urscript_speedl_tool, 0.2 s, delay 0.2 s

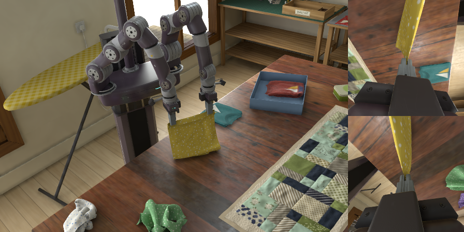R -90 974 1380, 1 100 -1, 37 -1 -93, 3. L 96 974 1452, 1 100 -1, -37 2 93, 3. Base. Camera 1214, -5 56 83, 100 9 0

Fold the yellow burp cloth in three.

speedl(in_tool([0.000, 0.002, 0.001, 0.00, 0.02, -0.02]), a=5) # right
rq_move(240) # right
speedl(in_tool([-0.002, -0.003, 0.001, 0.00, 0.00, 0.00]), a=5) # left
rq_move(240) # left
set_base([0.000, 0.000, 0.00])
